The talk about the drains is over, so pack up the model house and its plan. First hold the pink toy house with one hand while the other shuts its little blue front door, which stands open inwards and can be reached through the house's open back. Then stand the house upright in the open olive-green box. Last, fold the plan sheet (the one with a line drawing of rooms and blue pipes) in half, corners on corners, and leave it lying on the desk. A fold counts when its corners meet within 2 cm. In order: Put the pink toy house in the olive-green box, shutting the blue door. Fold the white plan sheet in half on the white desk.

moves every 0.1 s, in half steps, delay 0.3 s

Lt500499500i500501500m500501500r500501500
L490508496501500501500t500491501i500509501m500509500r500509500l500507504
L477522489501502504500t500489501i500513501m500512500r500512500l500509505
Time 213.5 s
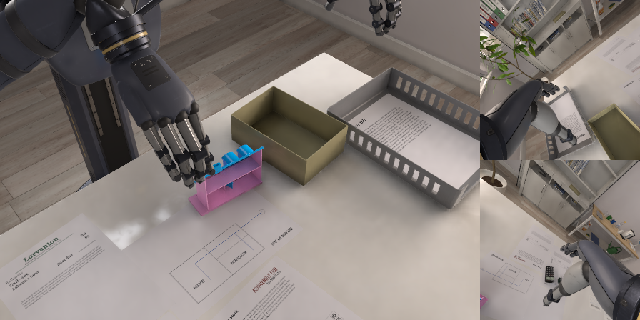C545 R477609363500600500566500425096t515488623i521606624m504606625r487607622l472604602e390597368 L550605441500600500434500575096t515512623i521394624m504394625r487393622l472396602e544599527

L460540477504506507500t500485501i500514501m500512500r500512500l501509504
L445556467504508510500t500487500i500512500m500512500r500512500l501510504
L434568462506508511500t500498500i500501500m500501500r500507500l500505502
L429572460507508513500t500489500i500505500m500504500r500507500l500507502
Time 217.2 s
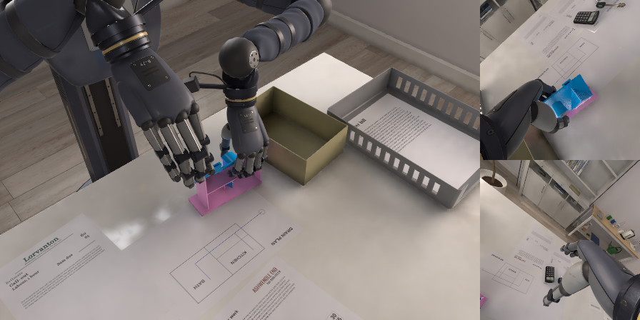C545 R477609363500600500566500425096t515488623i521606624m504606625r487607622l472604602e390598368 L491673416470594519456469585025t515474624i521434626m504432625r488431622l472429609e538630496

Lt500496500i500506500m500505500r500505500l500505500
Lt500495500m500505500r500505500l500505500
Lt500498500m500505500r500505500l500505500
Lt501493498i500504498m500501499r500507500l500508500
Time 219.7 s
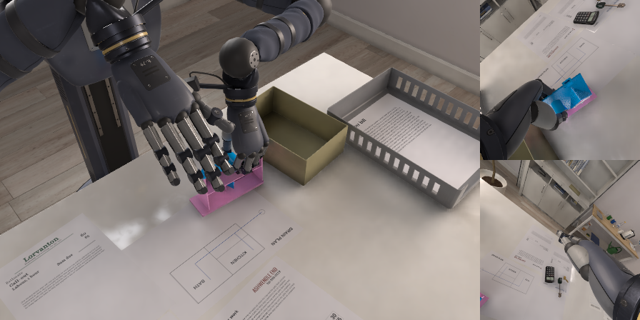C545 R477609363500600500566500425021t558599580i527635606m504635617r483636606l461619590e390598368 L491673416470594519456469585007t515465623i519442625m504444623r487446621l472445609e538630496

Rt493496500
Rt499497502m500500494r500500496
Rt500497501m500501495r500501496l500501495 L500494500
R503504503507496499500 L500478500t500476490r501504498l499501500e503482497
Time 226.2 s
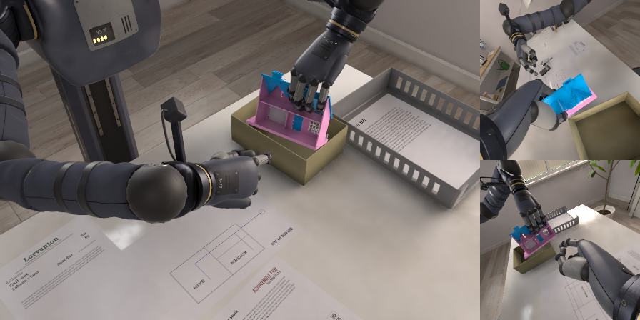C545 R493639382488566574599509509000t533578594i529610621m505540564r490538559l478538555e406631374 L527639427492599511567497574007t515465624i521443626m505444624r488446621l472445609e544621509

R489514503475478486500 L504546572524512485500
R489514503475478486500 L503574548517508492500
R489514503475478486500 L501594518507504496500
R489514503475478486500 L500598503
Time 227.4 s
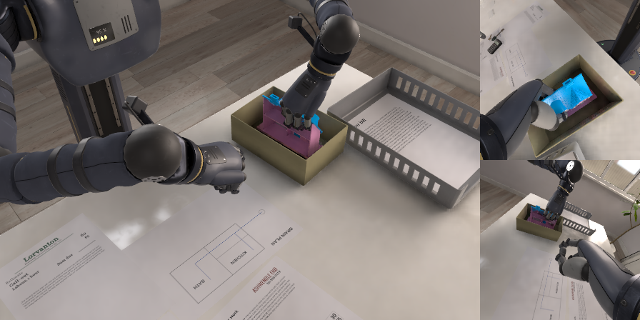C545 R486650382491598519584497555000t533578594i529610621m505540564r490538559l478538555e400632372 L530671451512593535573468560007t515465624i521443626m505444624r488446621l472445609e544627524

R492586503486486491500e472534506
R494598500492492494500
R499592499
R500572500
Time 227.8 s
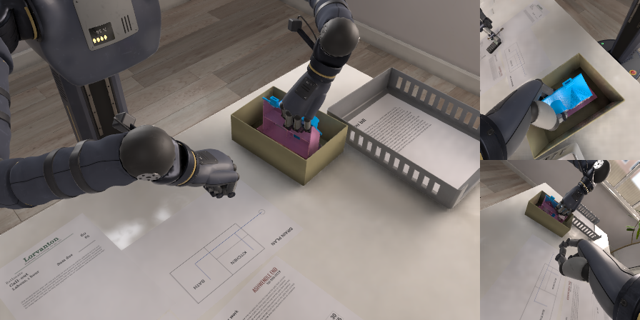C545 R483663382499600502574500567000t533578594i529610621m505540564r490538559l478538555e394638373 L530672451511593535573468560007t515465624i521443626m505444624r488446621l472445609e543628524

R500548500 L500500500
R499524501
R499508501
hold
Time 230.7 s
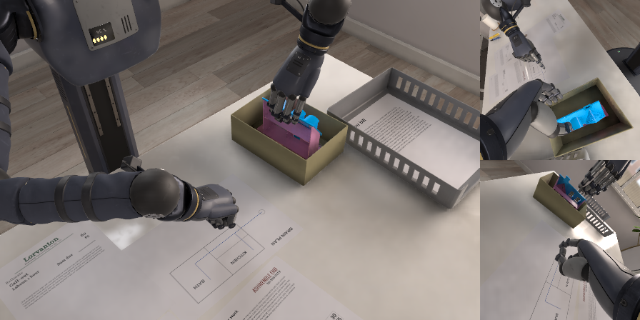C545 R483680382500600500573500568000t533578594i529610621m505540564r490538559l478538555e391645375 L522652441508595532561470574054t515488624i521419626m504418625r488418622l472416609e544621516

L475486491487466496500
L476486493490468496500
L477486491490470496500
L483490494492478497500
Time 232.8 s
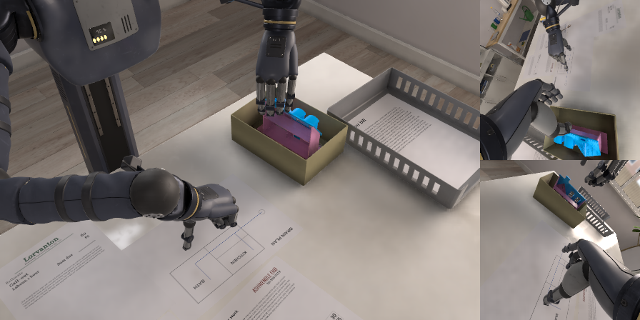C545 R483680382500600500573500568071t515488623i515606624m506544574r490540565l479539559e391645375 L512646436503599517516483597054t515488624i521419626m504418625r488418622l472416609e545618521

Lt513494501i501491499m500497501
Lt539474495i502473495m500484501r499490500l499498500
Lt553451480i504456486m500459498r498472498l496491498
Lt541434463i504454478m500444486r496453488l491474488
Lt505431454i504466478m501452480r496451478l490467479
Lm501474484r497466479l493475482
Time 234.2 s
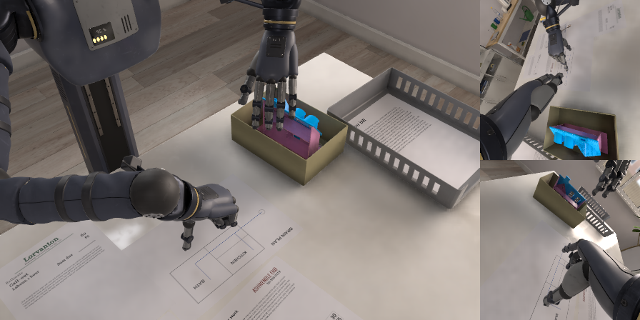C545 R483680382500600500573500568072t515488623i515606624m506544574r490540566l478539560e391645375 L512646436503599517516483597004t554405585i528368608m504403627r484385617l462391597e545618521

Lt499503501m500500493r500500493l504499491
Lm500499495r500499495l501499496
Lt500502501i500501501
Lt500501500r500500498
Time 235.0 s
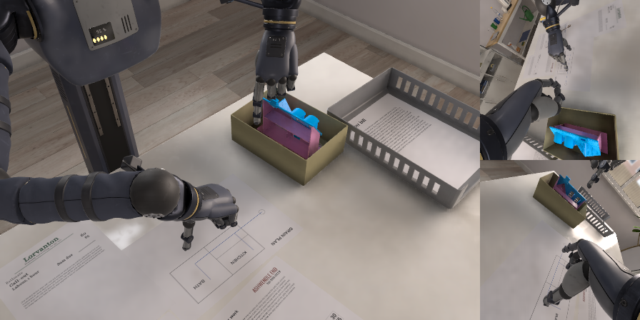C545 R483680382500600500573500568072t515488623i515606624m506544574r490540566l478539560e391645375 L512646436503599517516483597000t533422595i529390621m505460564r490463559l478463555e545618521

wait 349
Rt500510502i500490502
Rt500511502i500489502
hold
Rt500505500i500495500
Rt500504500i500496500
Rt500503500
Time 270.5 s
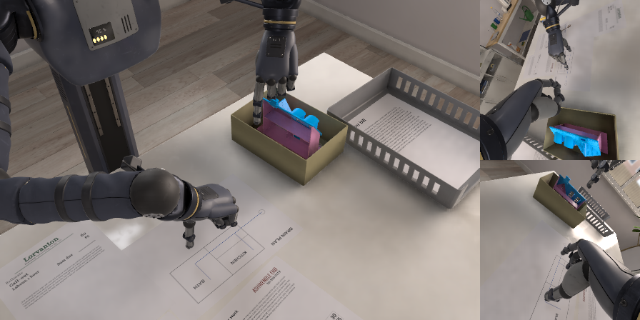C545 R483680382500600500573500568058t515497624i515596626m506544574r490540566l478539560e391645375 L512646436503599517516483597000t532422595i529390622m505460564r490462559l478463555e545618521

Rt500506501i500494501m500500499
Rt500501500i499500500m500500501
R500502500t500507500i500493500m500500499r500500499l500501499
R499512501t501512500i501488500m500500497r500500497l501500497
R500524503t501517499i501483499l501501497
R501528501t500494499i500507499m500500501r500500502l500500501
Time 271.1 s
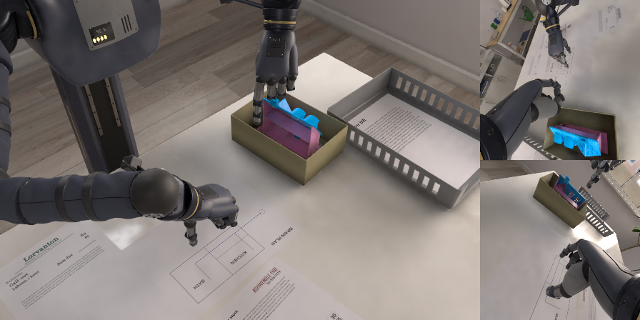C545 R483680382500600500573500568048t515504625i515590626m506544574r490540566l478539559e391645375 L512646436503599517516483597000t532422595i529390622m505460564r490462559l478463555e545618521

R501526501r500500502l500500502
R499522501500498500500i499514500
R499516501r500500501l500500501
R500514500t500498500
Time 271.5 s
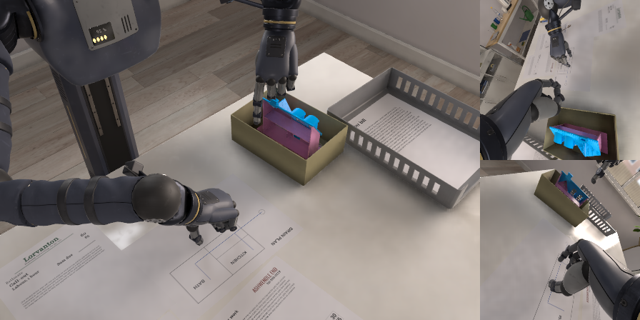C545 R483685382500600500573500568037t515512624i516582626m506543573r491540565l479539558e391648376 L512646436503599517516483597000t532422595i529390622m505460564r490462559l478463555e545618521

R500512500
R500508500
hold
Rt500506501i500496500
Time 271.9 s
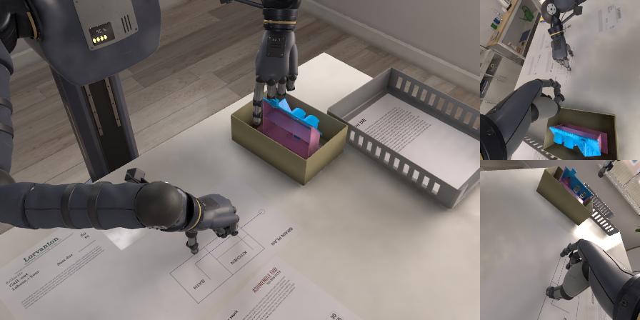C545 R483688382500600500573500569050t515502624i515591625m506544574r491540566l479539559e391649377 L511646436503599517516483597000t532422595i529390622m505460564r490462559l478463555e545618521

hold
Rt500506500i500495500
Ri500495500
hold
Rt500504500i501495500
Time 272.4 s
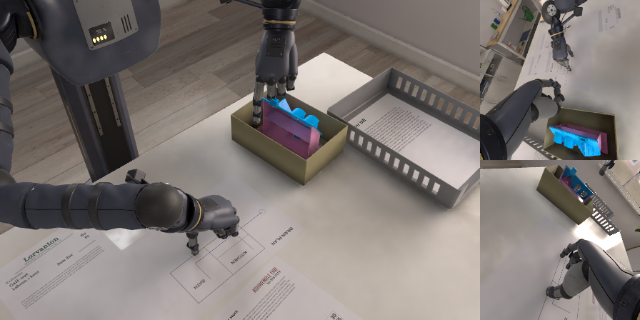C545 R483688382500600500573500569048t515504624i515589625m506544574r491540566l478539560e391649377 L511646436503599517516483597000t532422595i529390622m505460564r490462559l478463555e545618521

Rt500515500i501485500m500500498r500500498l500500498
Rt501524498i502476498m500500497r500500497l501500497
Rt501527497i502475497m500500497
Rt501518497m500500497r500500497l501501497
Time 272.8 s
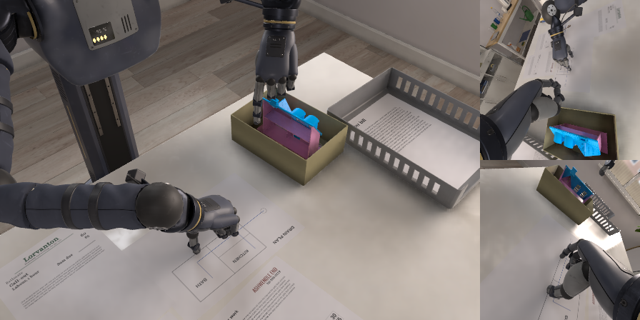C545 R483688382500600500573500569044t515506624i515587625m506544574r491540566l478539560e391649377 L511646436503599517516483597000t532422595i529390622m505460564r490462559l478463555e545618521

Rt500508499i500494499m500500497r500500497
Rt500501501i499500501m500500497l500500498
Rt500498501i499502501m500500497r499500497l500500498
Rt500500501i499501501m500500497l500500498
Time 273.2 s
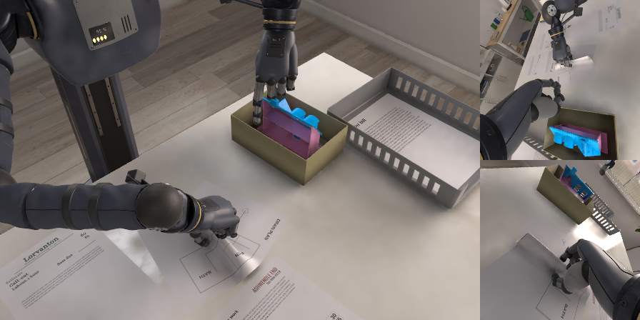C545 R483688382500600500573500569007t516531622i517562623m506544570r491540562l479540556e391649377 L511646436503599517516483597000t532422595i529390622m505460564r490462559l478463555e545618521

R499504499t500503500i500497500m500500497r500501498l500501498
R499502499r500501498l500501498
Rt500504499i500496499m500501498
Rt500504499i500496499m500501498r500501498l500501499
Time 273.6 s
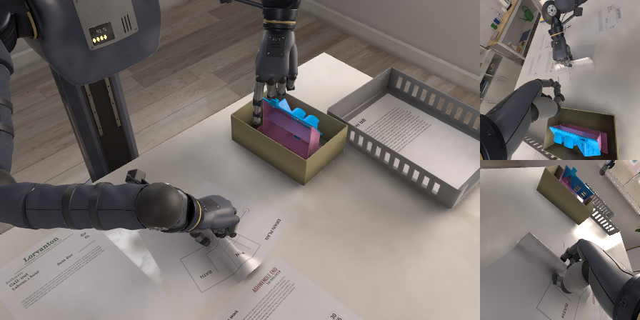C545 R483688382500600500573500569007t515531623i516563624m506544566r490540559l479540553e391649377 L511646436503599517516483597000t532422595i529390622m505460564r490462559l478463555e545618521

Rl500501499
R500500500r500501499
R500492500t500502500i500498500r499501499
R500484500501500499500t500502500
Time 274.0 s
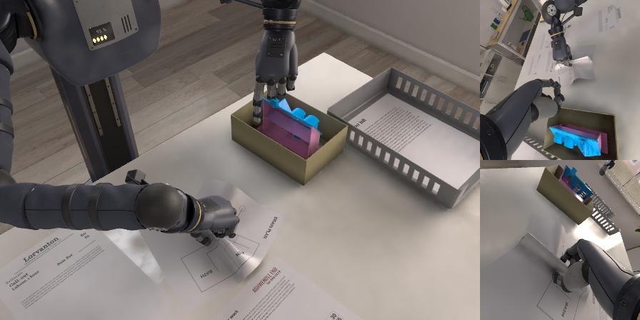C545 R483688382500600500573500569003t515534622i516559623m506545563r490541557l478541552e391649377 L511646436503599517516483597000t532422595i529390622m505460564r490462559l478463555e545618521

R500478500t500502500i500498500r500501499
R499478501503500497500t500503500i500497500
R500472503509502492500
R501466504514502486500t500503500i500497499
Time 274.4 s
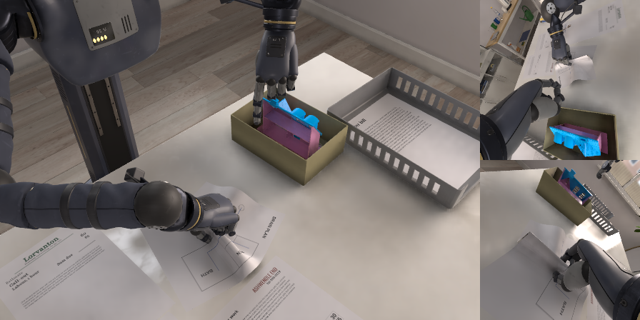C545 R483686382501600501573499569001t515535622i516558624m506545563r490542556l478542551e391648377 L512646436503599517516483597000t532422595i529390622m505460564r490462559l478463555e545618521

R503458506518500479500t500503500i500497499
R504452507523500475500
R504450507526500472500i500497500
R504450507527500473500t500502499
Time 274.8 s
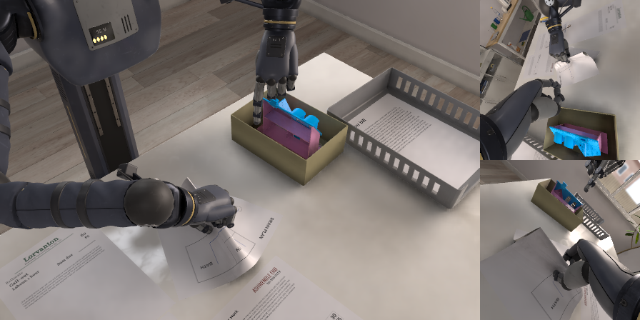C545 R484678383511599510572485567000t516538623i516555623m506545563r490543556l478542551e388649376 L512646436503599517516483597000t532422595i529390622m505460564r490462559l478463555e545618521

R506458509527500473500t500503499
R507468513526502472500i500497499e486522511
R508478517524502473500e490528516
R510482518524500473500t500503499
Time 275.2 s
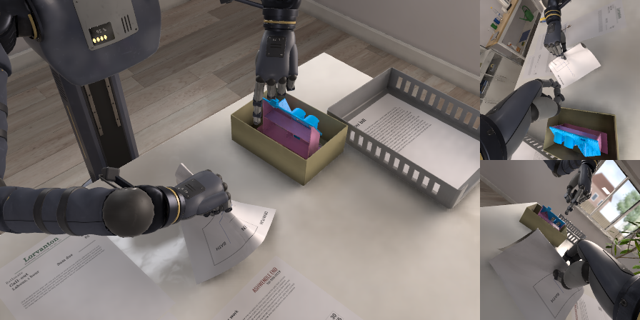C545 R485669385528592526568462563000t516539623i517554624m506545563r490543556l478542551e386652378 L511646436503599517516483597000t532422595i529390622m505460564r490462559l478463555e545618521

R513488521527498473500
R513490518527500473500
R513490518524500473500
R511490517521500476500
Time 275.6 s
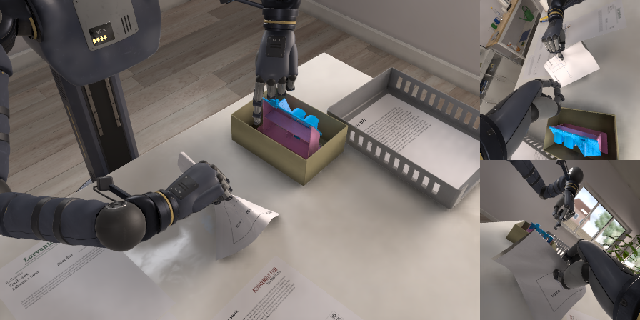C545 R488663389546579542558438553000t515539623i517554624m506545563r490543556l478542551e384658381 L511646436503599517516483597000t532422595i529390622m505460564r490462559l478463555e545618521

R508492514517500480500
R504494510513500487500
R503498506507500493500
hold
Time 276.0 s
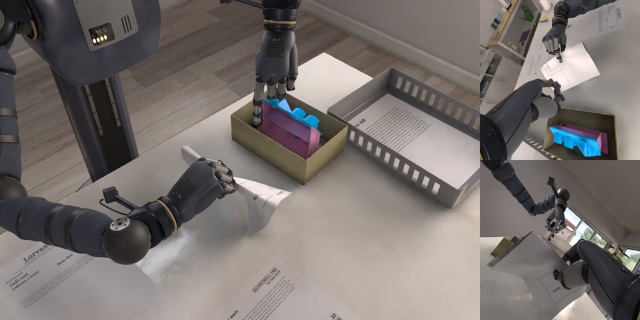C545 R491660394559559555543419540000t515539623i517554624m506545563r490543556l478542551e386667389 L512646436503599517516483597000t532422595i529390622m505460564r490462559l478463555e545618521

R500500500
hold
R497500497
R487504487
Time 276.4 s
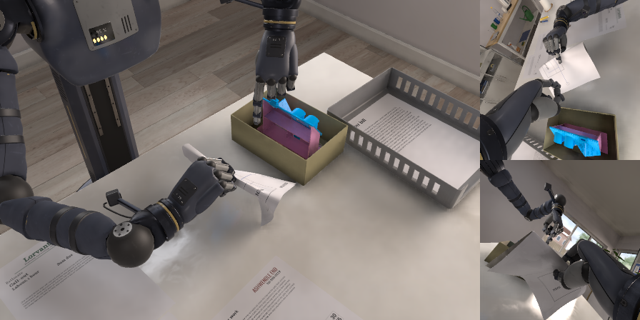C545 R492660395561555556541417538000t515539623i517554624m506545563r490543556l478542551e387669391 L512646436503599517516483597000t532422595i529390622m505460564r490462559l478463555e545618521

R475510477
R466516472
R463520469e475494494 L499502499
R462526465 L492512489
R462530465 L480524477
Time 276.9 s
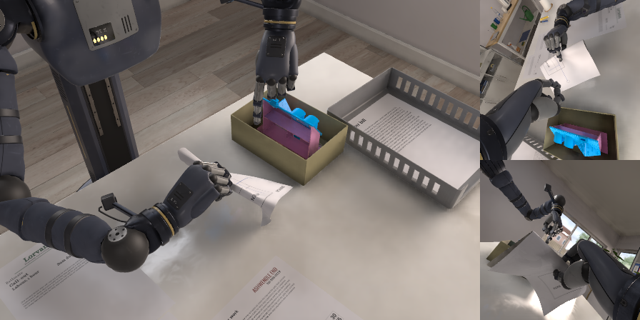C545 R489661392561556556541417538000t515539623i517554624m506545563r490543556l478542551e385669390 L512646436503599517516483597000t532422595i529390622m505460564r490462559l478463555e545618521

R463534466 L468542462
R466536469499500501500 L458554449
R470538473497500503500 L452562443
R475542477496500504500 L452566443
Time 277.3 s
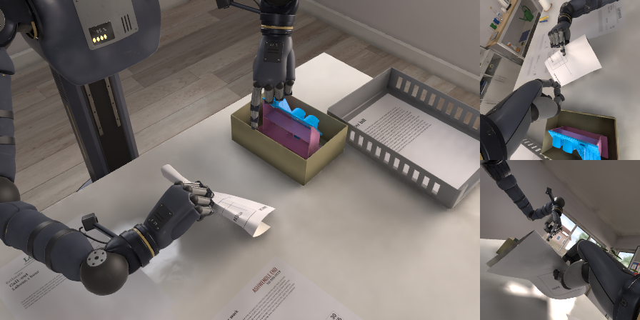C545 R481666385561556556541417538000t515539623i517554624m506545563r490543556l478542551e380668390 L510648434502599517515483597000t532422595i529390622m505460564r490462559l478463555e545619519

R480544483494500506500 L452570443
R486544489494500508500 L451570445
R490542490493500510500 L453568448e475530443
R493536493491500508500 L458562452
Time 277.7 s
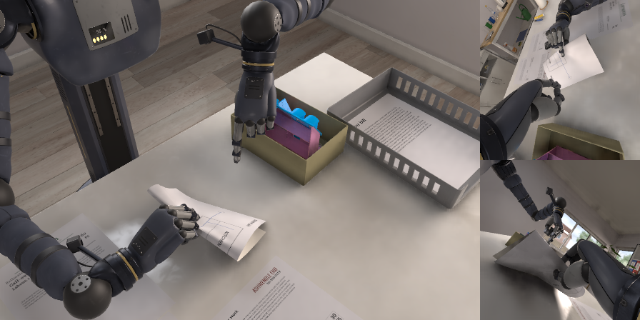C545 R474676378560558555543418539000t515539623i517554624m506545563r490543556l478542551e377668390 L499663421502598517516482597000t532422595i529390622m505460564r490462559l478463555e541628502

R496520496 L468552465
L479542479
L492534491
L497530497
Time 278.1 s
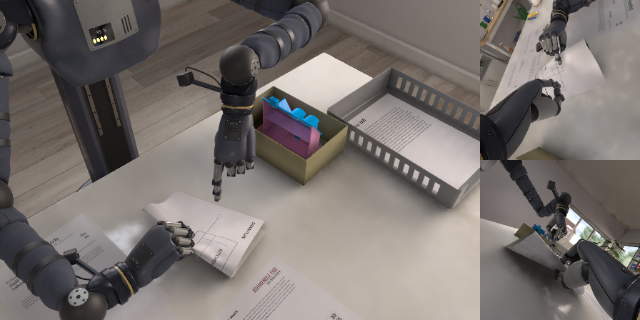C545 R472684376557564552547423543000t515539623i517554624m506545563r490543556l478542551e377668390 L489677410503598518516482597000t532422595i529390622m505460564r490462559l478463555e535635491

L500526500
L500524500
R499500499t500498500i500502500m500500502r500499502l500499501 L501514501
R496500496t500490501i499511501m500499504r500498506l501499503
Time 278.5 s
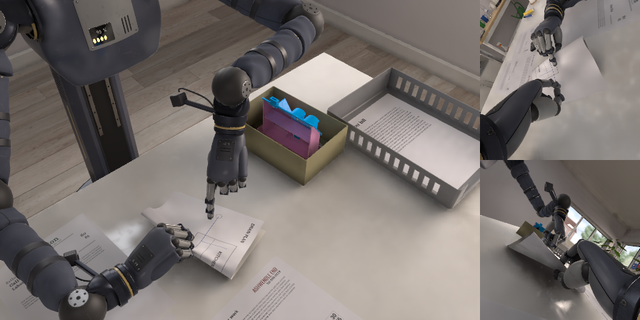C545 R472684376557564552547423543000t515539623i517554624m506545563r490543556l478542551e377668389 L487685408503598517516483597000t532422595i529390622m505460564r490462559l478463555e534638491

R494500494t500484502i499516502m500499509l501497506 Li500501500
R494500494i499514501m500499506l501498507
R492500494r500500502e492492494 Li500502500
R486498491499504501500m500500502r500500502
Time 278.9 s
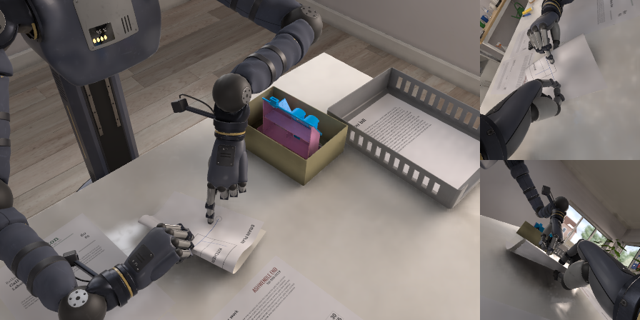C545 R471684376557564552547423543003t515534623i516560624m507544566r490541559l478541553e377668389 L487687408502599516516483597000t532422595i529389621m505460564r490462559l478463555e533639491

R473500482497508506500t500497500m500500502r500500502
R460502474496512507500m500500502r500500502l500500501 Li500502501
R455500472493516510500t499497500m500500502r500500502
R459498470491516511500t500503500i500497500r500500502
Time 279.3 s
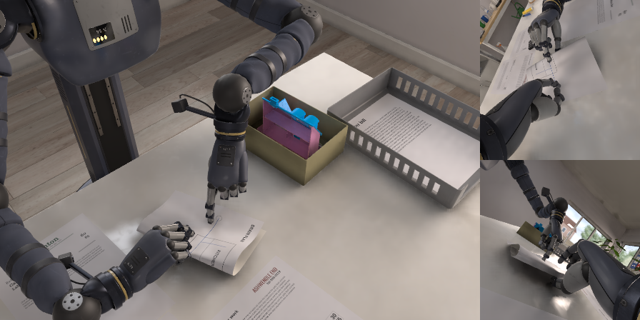C545 R469684374557565551548424543018t515524624i515571625m507543571r490541563l479539559e375667389 L488687408502599516516483597000t532422595i529390621m505460564r490462559l478463555e533639491

R482488470489514517500t500509500i500489500 Li499502501
R507478473484510524500t500501500i500498500 L500502500
R524470476483508528500t500506499i500495499m500500499r500500499l500500499
R531470477483508531500t500502500i500497500m500500501r500500501l501500500
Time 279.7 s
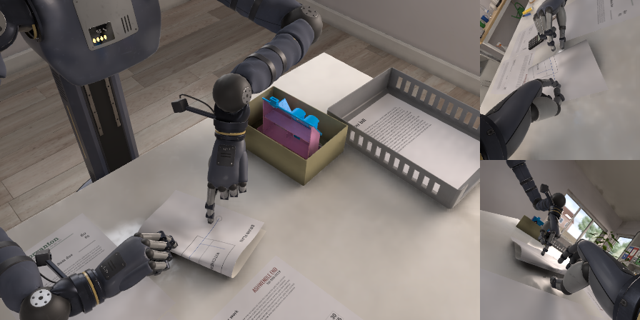C545 R461684368557571541558429541018t515524624i515571625m507543574r490541565l479539560e365665388 L487687408502599516515483597000t532422595i529390621m505460564r490462559l478463555e533639491

R531470477483508531500i500497500 Li500502501
R527472479483508528500t500502501i500498501r500500501
R521478485487506521500t499500500i500499500
R514484489491504514500t500505499i501495499m500501498r500500498l500500499
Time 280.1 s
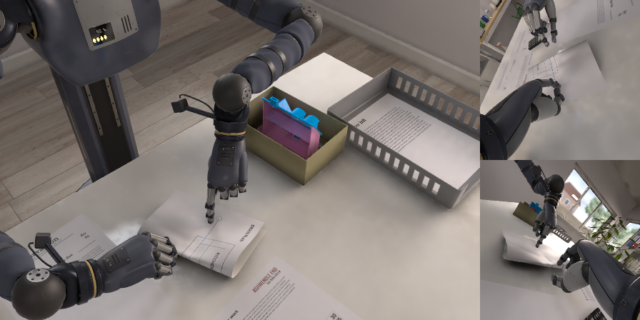C545 R465679362541587527575451544008t515531624i515563625m507543574r490541566l479539559e367656381 L487687408502599516516483597000t532422595i529390621m505460564r490462559l478463555e533639491

R507492493496502507500t500502500i500498500m500501500r499500500l499500500
R503498497497502503500t500506499i500495499m500500499r500500499l500500499
Rt499500500i499500500m499500501r500500501l500500501
Rt500499500i500501500
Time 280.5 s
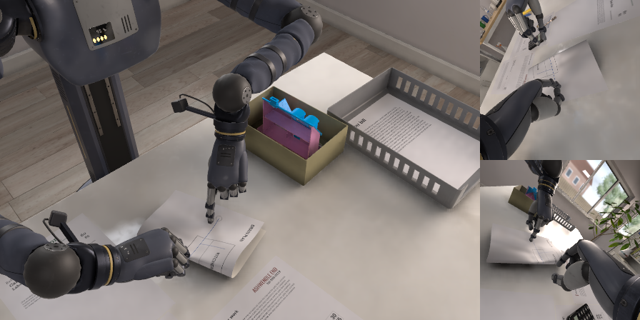C545 R468675358529594518583466545004t515533624i516560625m507544574r490541565l479539559e371651377 L487687408502599516516484597000t532422595i529390621m505460564r490462559l478463555e533639491

Rm500500501
L500498500
L500494500
L500492497
L500492494i500499500
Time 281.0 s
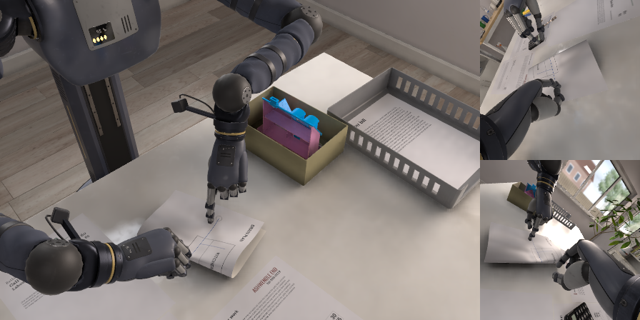C545 R468675358529594517583466544003t515534624i516559625m506544574r490540566l479539560e371651377 L487687408502599516516484597000t532422595i529390622m505460564r490462559l478463555e533639491

L503496492
L503498492i500499499
L503498492
L503498492
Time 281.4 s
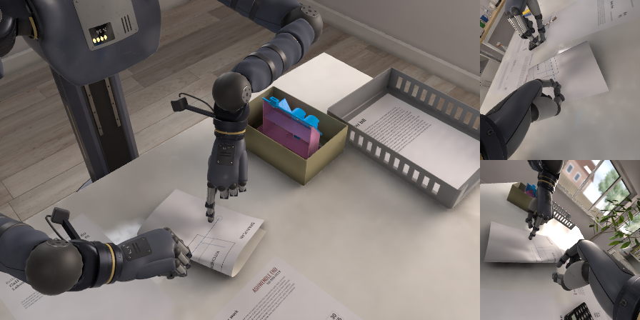C545 R468675358529594517583466544003t515534624i516560625m507544575r490541566l479539560e371651377 L487686407503599517516483597000t532422595i529391622m505460564r490462559l478463555e533638490

L503500489i500499500
L501500490
hold
L501500499
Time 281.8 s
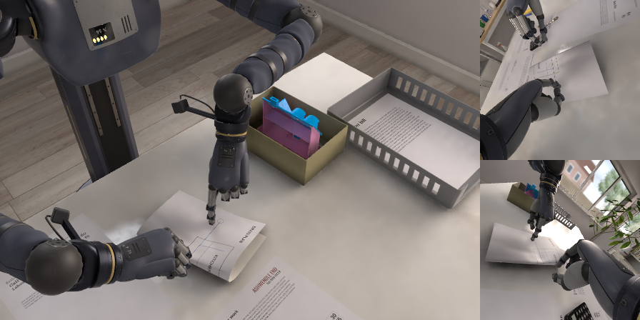C545 R468675358529594517583466544003t515534624i516560625m507544575r490541566l479539560e370651377 L488685405503599517515483597000t532422595i529391621m505460564r490462559l478463555e533638489

hold
hold
hold
hold
hold
